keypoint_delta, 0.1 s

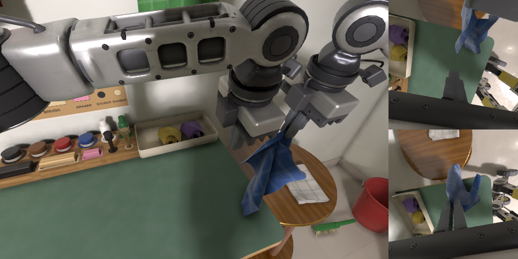R 201 239 316, -7 98 21, 32 22 -92, 5. L 82 239 276, 1 97 24, 34 22 -92, 0. Base. Head -10 37. Camera 1265, 0 60 80, 100 0 0

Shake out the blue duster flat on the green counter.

R500500500498499505501501496 L500500500501501496498499504 E500500
